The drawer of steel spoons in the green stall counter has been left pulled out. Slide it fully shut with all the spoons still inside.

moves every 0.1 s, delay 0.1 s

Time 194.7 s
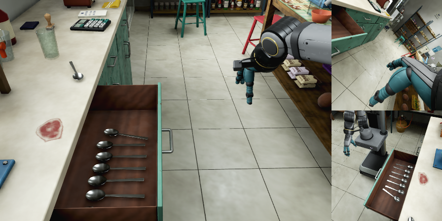C537 R553596402500600500496500600081t513490603i518589604m503590605e592541306

hold
R496505498500498501500
R489512493501496502500
R480523485501492504500
R471532477501488506500
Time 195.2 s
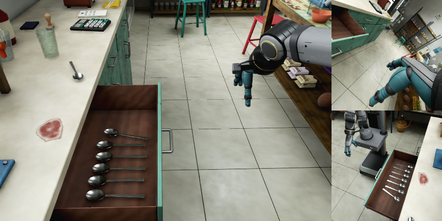C537 R550600400499600501493499600081t513490603i518589604m503590605e592541306

R465539471501485507500
R463541466502483508500
R463542463502483509500
R463542462501483509500
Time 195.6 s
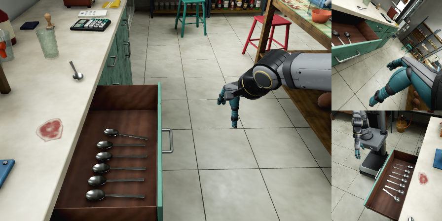C537 R538612391491600502476496597081t513490603i518589604m503590605e594542303

R463544463500483509500
R463545464500483509500
R463547467500483510500
R463548470501484510500
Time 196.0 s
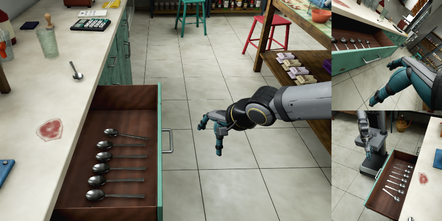C537 R526626379481598500459493591081t513490603i518589604m503590605e592541306

R464548475501485509500
R466547479500486509500
R470541484500488508500e462507528
R475535488499490507500
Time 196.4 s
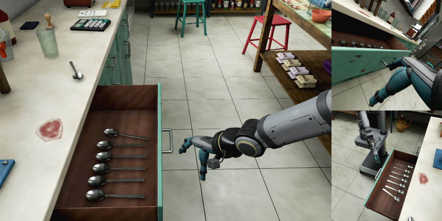C537 R515640372472596497447488584081t513490603i518589604m503590605e583542315

R483524492
R491514496500496502500
hold
hold
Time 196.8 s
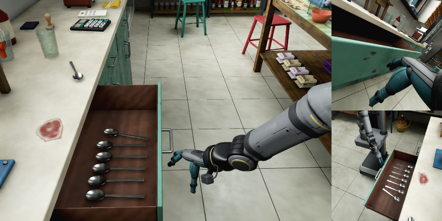C537 R511646370469595495443486581081t513490603i518589604m503590605e576544319

hold
hold
hold
hold
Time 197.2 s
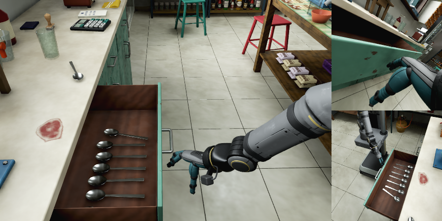C537 R511646370469595495442486580081t513490603i518589604m503590605e576544319

R501499501
R501499502
hold
R501499501
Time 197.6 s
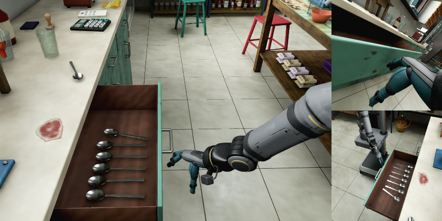C537 R511646370469595495442486580081t513490603i518589604m503590605e576544319

hold
hold
R495499502500499501500
R489500503501499502500
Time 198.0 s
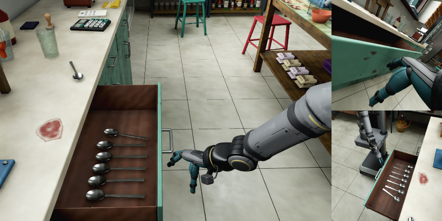C537 R510646370469595495442486580081t513490603i518589604m503590605e576544319

R481500503501498503500
R474501502501497503500
R466501501502496504500
R458502501502496505500
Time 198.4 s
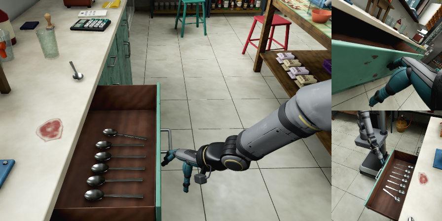C537 R504646371466594495441483579081t513490603i516587605m503590605e571546321

R450502500503495505500i502503499
R446502501503494506500
R442502500503494507500
R441502500503494507500i503504499
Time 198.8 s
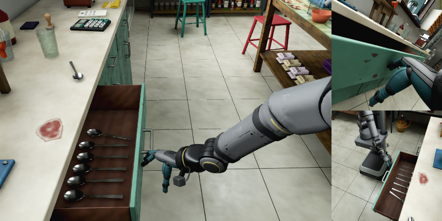C537 R487647371461592496438477575081t513490603i516587605m503590605e562550324

R440502500503494507500
R440502500503494507500i503505498
R440502500503494508500i503505498e468527508
R441502500502494508500e469528507
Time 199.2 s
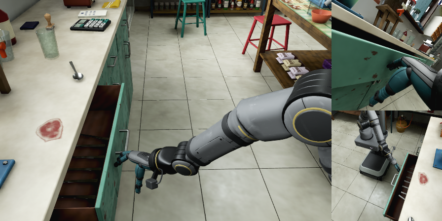C537 R468648372455589496435471570081t513490603i517588604m503590605e552558327

R445502501502494507500i504504499
R451502501502495506500
R459501500502496505500
R467500500501497504500
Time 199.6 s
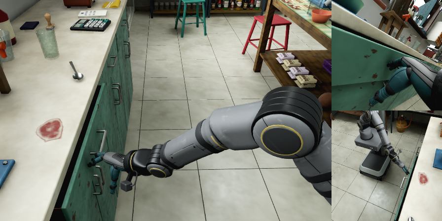C537 R452649372450586495434465566081t513490603i519590604m503590605e544566329

R475499500i501502499
R483500501i499500500
R491500501i498498501
R494500500i499500500
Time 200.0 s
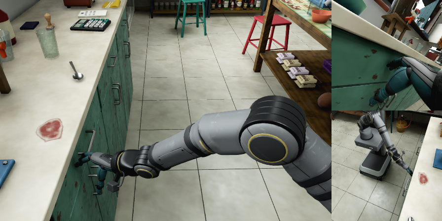C537 R446648372447585495434463565081t513490603i517587605m503590605e542569330

hold
Ri502504499
Ri503506498
Ri503507498
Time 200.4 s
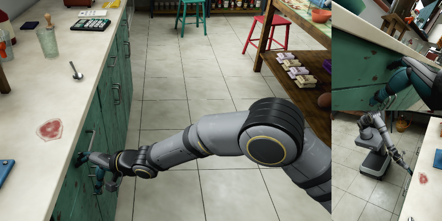C537 R445648372447585495434463565081t513490603i515585606m503590605e541570330

R501501499i504508497
R513501500i504509497
R528501500i505509497
R545500501i505508497
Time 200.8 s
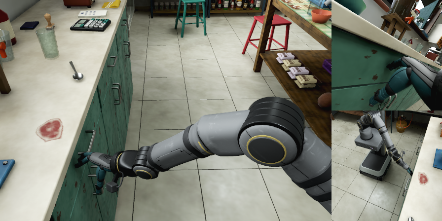C537 R447649371448585495434463565081t513490603i519591603m503590605e543568330

R556499502i501500500
R555499501i498497501
R548500501i497496502
R533500500
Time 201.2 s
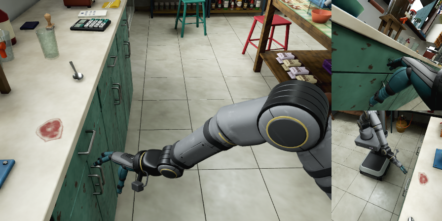C537 R464649372448585495433463565081t513490603i519591604m503590605e550561331

hold
hold
hold
hold
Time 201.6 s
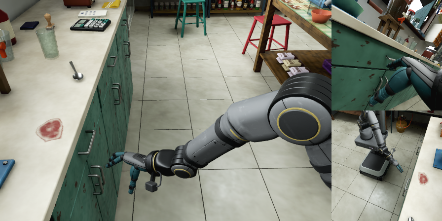C537 R468649372448585495433463565081t513490603i518588605m503590605e552559331

hold
hold
hold
hold
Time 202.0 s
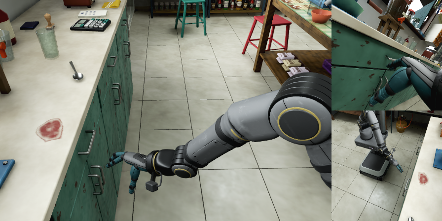C537 R468649372448585495433463565081t513490603i518588605m503590605e552559331

hold
hold
hold
hold
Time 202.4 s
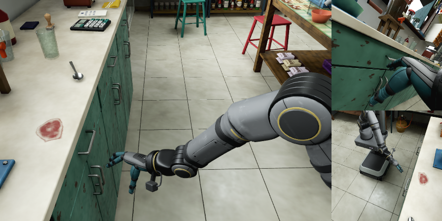C537 R468649372448585495433463565081t513490603i518588605m503590605e552559331

hold
hold
hold
hold
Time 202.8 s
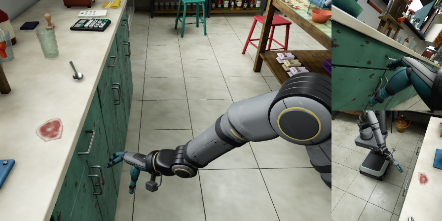C537 R468649372448585495433463565081t513490603i518588605m503590605e552559331

hold
hold
hold
hold
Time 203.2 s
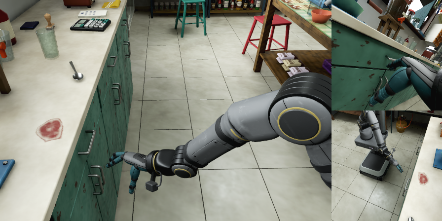C537 R468649372448585495433463565081t513490603i518588605m503590605e552559331

done
